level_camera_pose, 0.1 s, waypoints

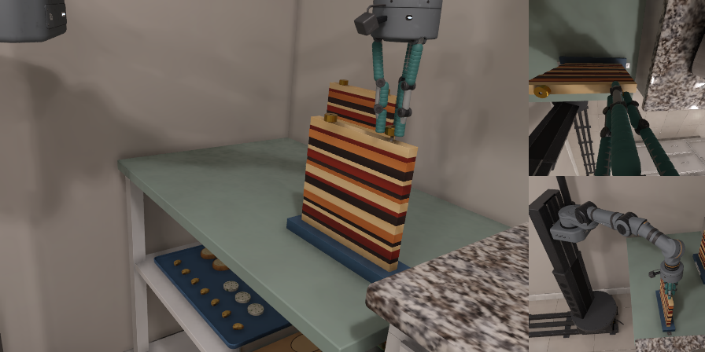R 220 170 752, 3 100 -1, 98 -3 -18, 23. Base. Camera 442, 2 34 94, 100 -5 0
R555543438503600499598497482023 B500500500

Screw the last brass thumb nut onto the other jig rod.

R555543438504600499598496482018
